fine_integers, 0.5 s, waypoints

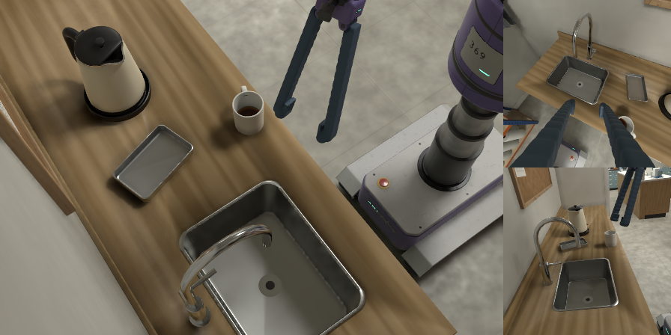R 653 -59 247, 35 15 -92, 32 -95 -4, 84. Camera 1102 457 1383, -23 -38 -90, -82 57 -3
65312,-5939,24731,-29517,-4746,-5745,8382

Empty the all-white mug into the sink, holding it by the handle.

64130,-24827,21291,-24762,-10284,-7306,6557
